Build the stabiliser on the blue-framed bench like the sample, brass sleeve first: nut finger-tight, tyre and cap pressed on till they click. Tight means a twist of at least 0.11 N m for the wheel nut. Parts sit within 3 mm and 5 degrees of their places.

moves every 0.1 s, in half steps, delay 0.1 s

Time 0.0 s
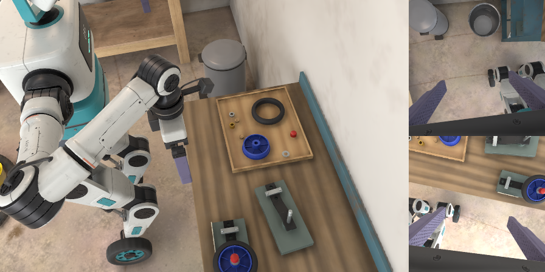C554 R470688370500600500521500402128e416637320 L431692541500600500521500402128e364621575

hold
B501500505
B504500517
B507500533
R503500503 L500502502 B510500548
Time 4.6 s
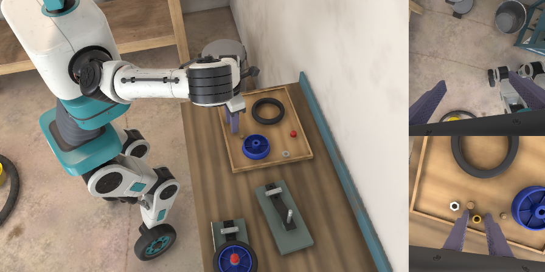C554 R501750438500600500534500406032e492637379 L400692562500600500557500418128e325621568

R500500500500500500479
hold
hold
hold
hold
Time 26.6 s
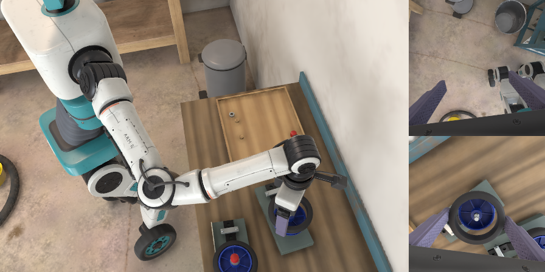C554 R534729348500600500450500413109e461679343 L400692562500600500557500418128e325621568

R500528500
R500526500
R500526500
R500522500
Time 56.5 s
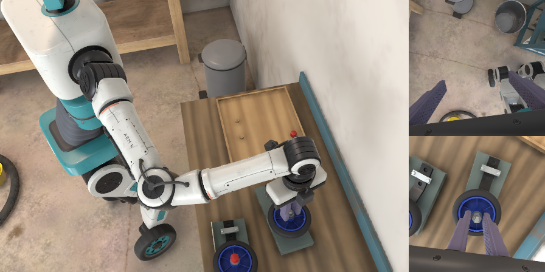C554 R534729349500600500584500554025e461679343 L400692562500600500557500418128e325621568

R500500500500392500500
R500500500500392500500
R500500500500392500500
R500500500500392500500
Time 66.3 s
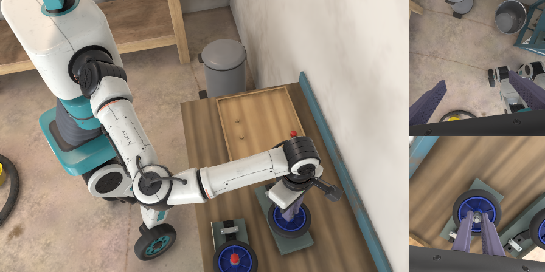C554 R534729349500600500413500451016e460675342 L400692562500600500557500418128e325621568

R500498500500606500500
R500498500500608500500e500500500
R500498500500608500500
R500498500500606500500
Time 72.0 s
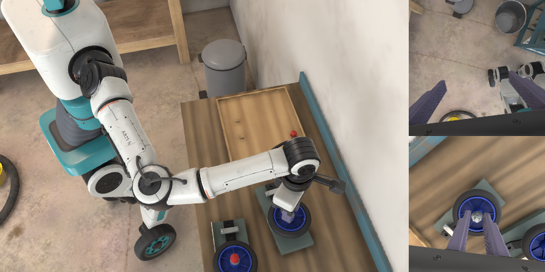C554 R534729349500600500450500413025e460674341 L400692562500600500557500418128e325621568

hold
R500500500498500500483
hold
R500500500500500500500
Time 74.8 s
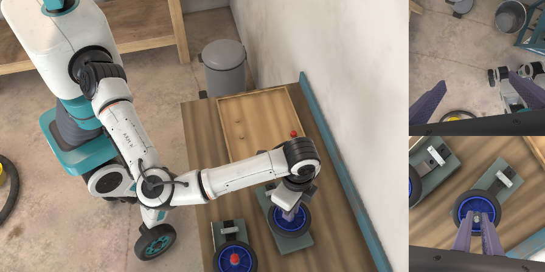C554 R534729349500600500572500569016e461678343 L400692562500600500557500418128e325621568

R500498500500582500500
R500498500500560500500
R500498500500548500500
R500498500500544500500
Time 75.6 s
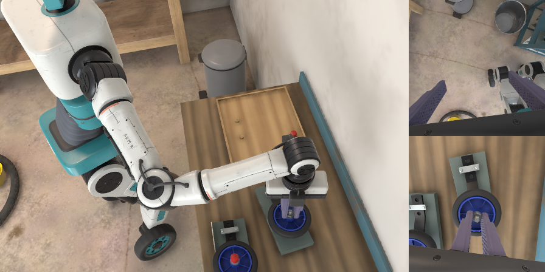C554 R534729349500600500600500495018e461679343 L400692562500600500557500418128e325621568

hold
R500496500
hold
hold
R500496500500502500515
R500496500500502500512
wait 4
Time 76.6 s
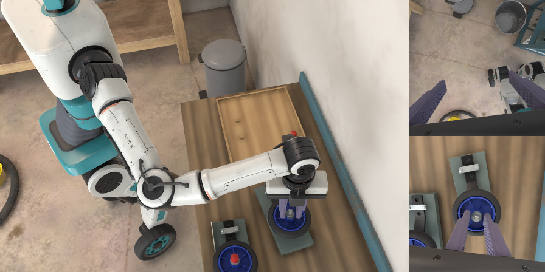C554 R534729349500600500600500494033e461679343 L400692562500600500557500418128e325621568

hold
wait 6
R500502500
hold
hold
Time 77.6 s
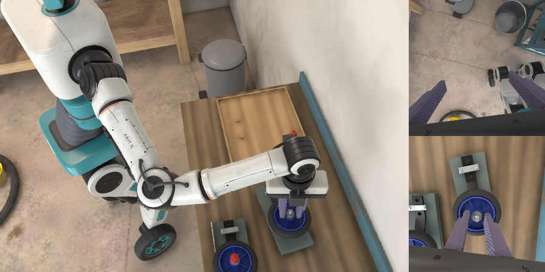C554 R534729349500600500600500494030e461679343 L400692562500600500557500418128e325621568

hold
R498480500
R499460506
R507454533
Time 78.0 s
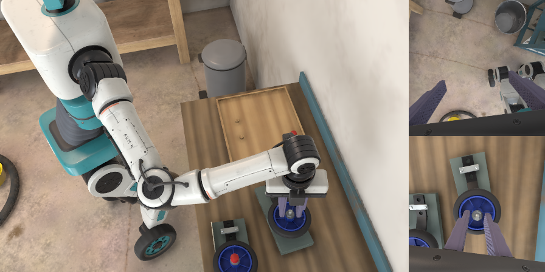C554 R534726349500600500600500494030e461679343 L400692562500600500557500418128e325621568

R513462565500498500500
R518484587500496500500
R520506600500494500500
R521518604
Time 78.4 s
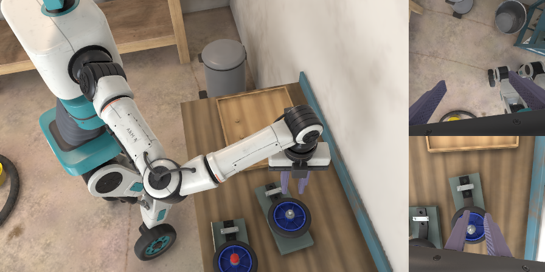C554 R537720364500600500600500496030e466673345 L400692562500600500557500418128e325621568

R521522604502496500500
R519522604502496500500
R519522604502496500500e547428541
R521524604502496498500e549434554
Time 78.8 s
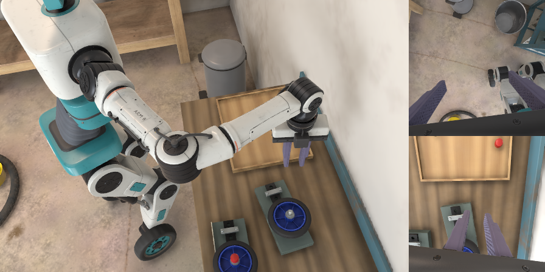C554 R542725389500600499600500500030e477654352 L400693562500600500557500418128e325621568

R521528606502494498500e549440564
R521526604502494498500e550454572
R519530604504494501500e549464580
R520534598e546468588
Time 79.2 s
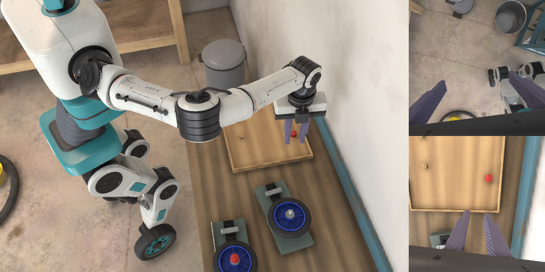C554 R545731409499600499600501503030e486645364 L400692562500600500557500418128e325621568

R518538587502498498500e538474586
R513536561e527490565
R509530534e515498539
R506518515e507500519
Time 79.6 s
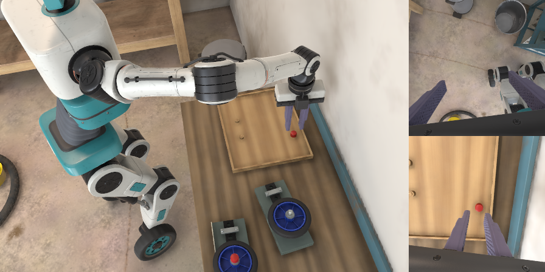C554 R548738425499600499600501505030e494640382 L400693562500600500557500418128e325621568

R503506505
hold
hold
R500508500500494500505
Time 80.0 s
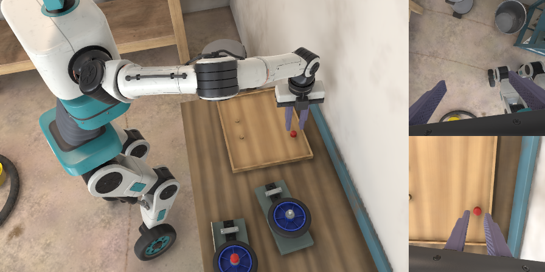C554 R549740426500600500600500505030e495640384 L400692562500600500557500418128e325621568

R502518500500490500500e503502508
R502528500e506500517
R502534500
R500536502
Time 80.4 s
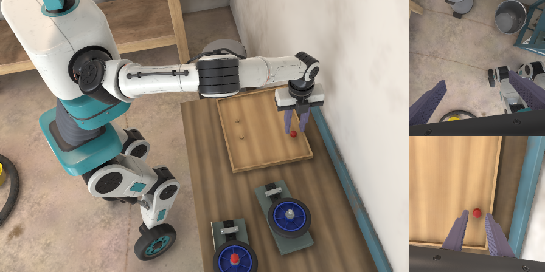C554 R549744426500600500600500509035e496640386 L400692562500600500557500418128e325621568

R500532500500498500500
R500516500
R500510500500500500475
R500510500500500500500
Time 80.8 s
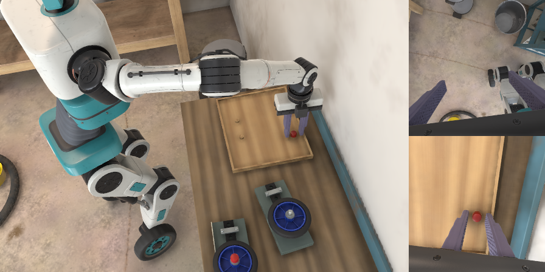C554 R549748426500600500600500510034e497642388 L400692562500600500557500418128e325621568

hold
hold
hold
hold
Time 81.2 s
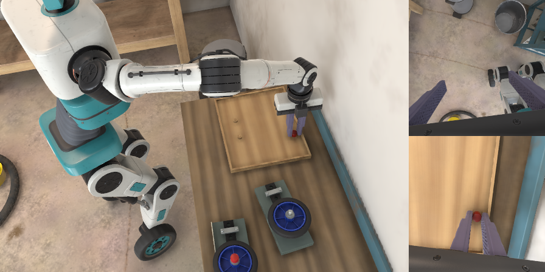C554 R549748426501600500600499510019e497642388 L400693562500600500557500418128e325621568

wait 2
R497502495
R495494495
R482494495
R472496498
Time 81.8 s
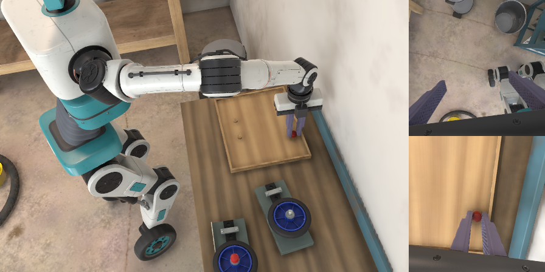C554 R548748426500600500600500510019e497642388 L400693562500600500557500418128e325621568

R476500497
R486504496500500500515
R494504499500500502508
hold
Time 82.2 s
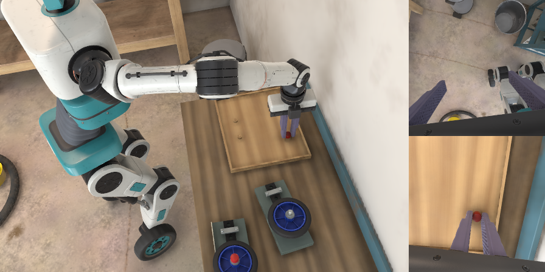C554 R544748425501600500600499510019e495640385 L400692562500600500557500418128e325621568

hold
hold
hold
R500502500
R500506500
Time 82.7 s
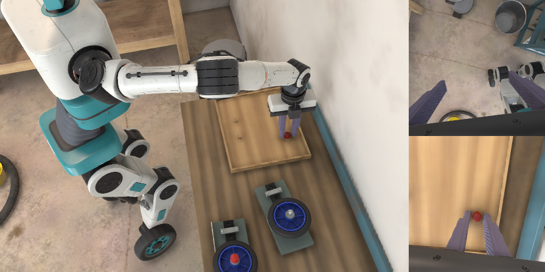C554 R544748425500600500600500510027e495640385 L400692562500600500557500418128e325621568

R500508500
R500506500
hold
hold
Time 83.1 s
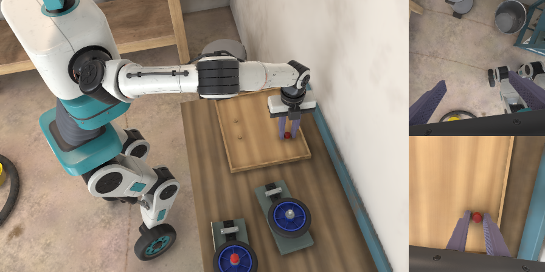C554 R544750425500600500600500510027e496640385 L400692562500600500557500418128e325621568

R500500500500500500482
hold
hold
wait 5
R500482500
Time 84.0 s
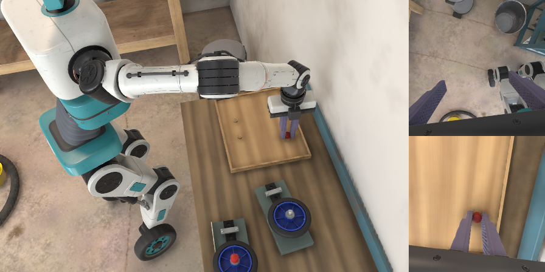C554 R544750425500600500600500510019e496640386 L400692562500600500557500418128e325621568

R500460500
R499436492
R497422481500500500500
R493418463e467478447
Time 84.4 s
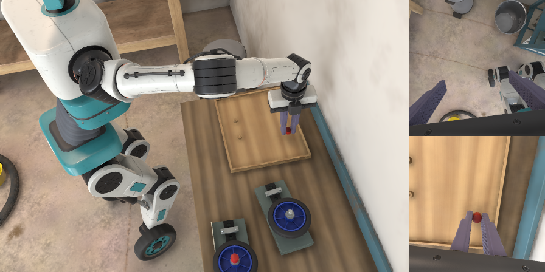C554 R544742424500600500600500510019e493637383 L400693562500600500557500418128e325621568

R492424442
R491440422
R489456409
R486472403
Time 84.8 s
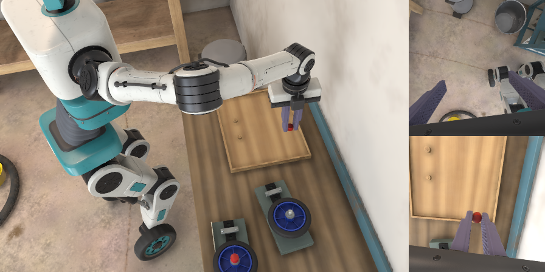C554 R542725413501600501600499510019e485634369 L400692562500600500557500418128e325621568

R486482403
R488492417e466548444
R491500434e474560456
R492502442e477552466
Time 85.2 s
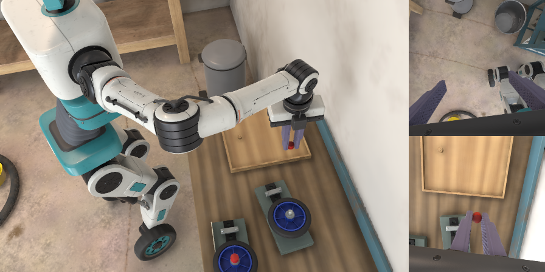C554 R540721393500600501600499510019e476642354 L400692562500600500557500418128e325621568

R492502442e475516476
R491500436e474470486
R490500428e469452489
R489500420
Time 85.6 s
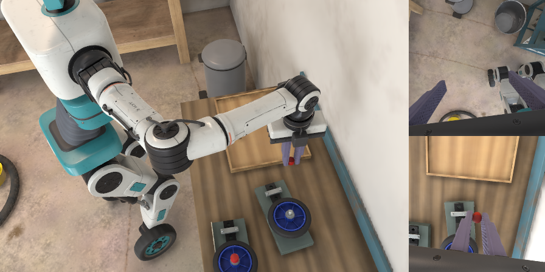C554 R538721381500600500599500510019e470646348 L400692562500600500557500418128e325621568

R489500409
R488500403
R487500407
R489500424
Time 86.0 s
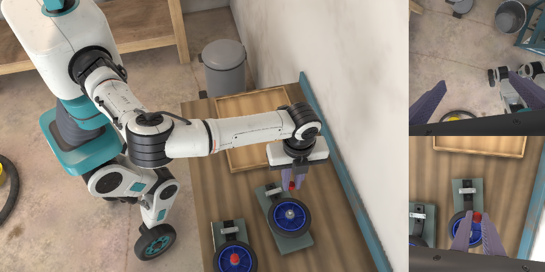C554 R536721361500600500600500510019e464638346 L400692562500600500557500418128e325621568

R492500444
R497500467
hold
hold
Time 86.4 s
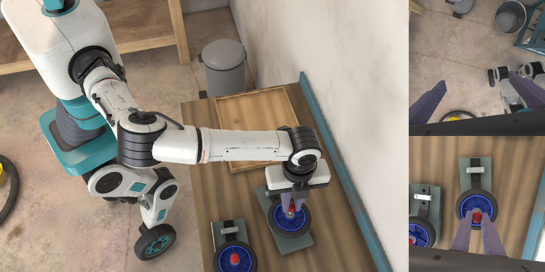C554 R534721349500600500600500510019e461636345 L400692562500600500557500418128e325621568

hold
R500500500
R500502500
R500510500
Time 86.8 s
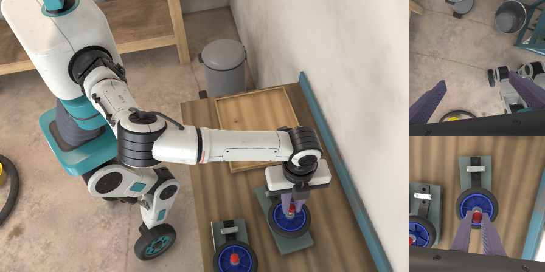C554 R534721348500600500600500510019e461636345 L400692562500600500557500418128e325621568

R500518500
R500520500
R500518500
R500516500
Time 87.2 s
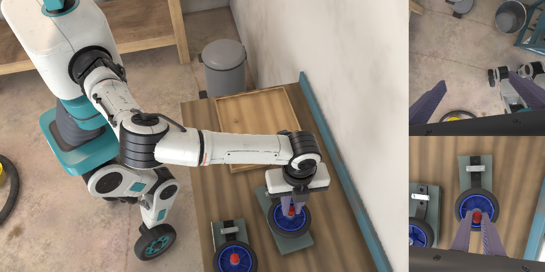C554 R534724348500600500600500510019e461637345 L400692562500600500557500418128e325621568

R500518500
R500518500
R498518500
hold
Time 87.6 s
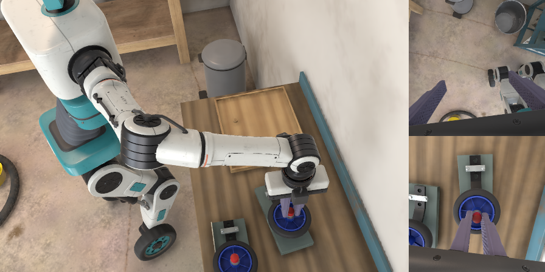C554 R534727349500600500600500510019e462638345 L400693562500600500557500418128e325621568

hold
R498510500
R500504500500500502514
hold
hold
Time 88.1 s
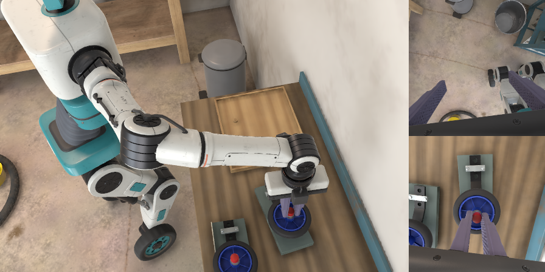C554 R534727349500600500600500510019e462638345 L400693562500600500557500418128e325621568

R498502498
hold
R500500500
hold
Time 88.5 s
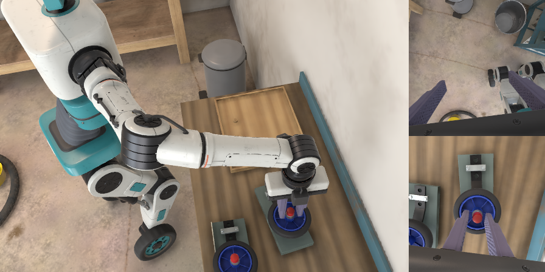C554 R534727348500600500600500510033e462638345 L400692562500600500557500418128e325621568

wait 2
R500482500500500500540
R500462500500500500540
R497436506500500498540
R492424515500500500540
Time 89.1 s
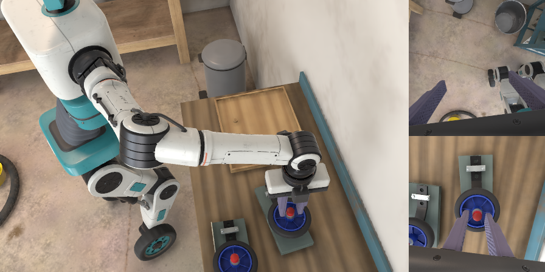C554 R534723348500600500600500510033e461636345 L400692562500600500557500418128e325621568

R479424535500500500540
R466436554500500500524
R458452565e465466501
R458468565
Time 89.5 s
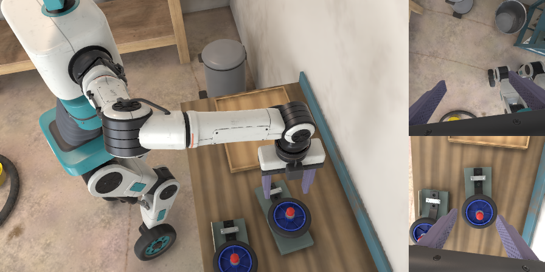C554 R529708356501600499600499510080e455627346 L400692562500600500557500418128e325621568

R468482552502500502500
R479488535
R489494517
hold
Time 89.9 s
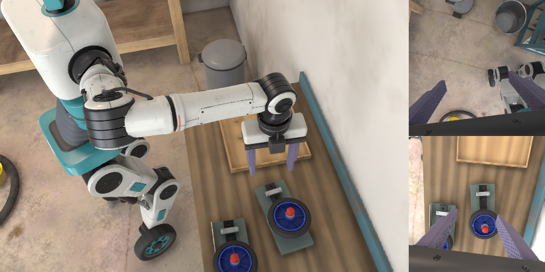C554 R522702367500600499600500510080e451623347 L400692562500600500557500418128e325621568

hold
hold
hold
hold
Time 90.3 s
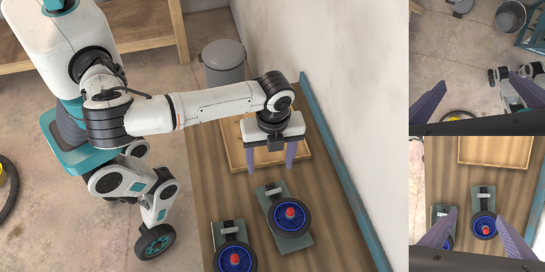C554 R522702367500600500600500510080e451623347 L400692562500600500557500418128e325621568

hold
hold
hold
hold
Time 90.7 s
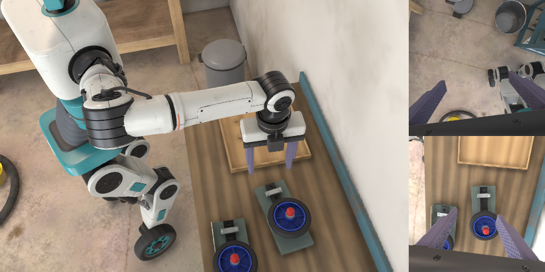C554 R522702367500600500600500510080e451623347 L400692562500600500557500418128e325621568

hold
hold
hold
hold
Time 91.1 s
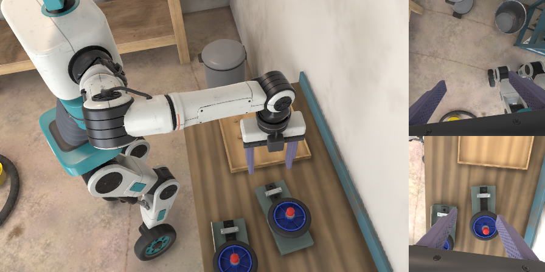C554 R522702367500600500600500510080e451623347 L400692562500600500557500418128e325621568

done
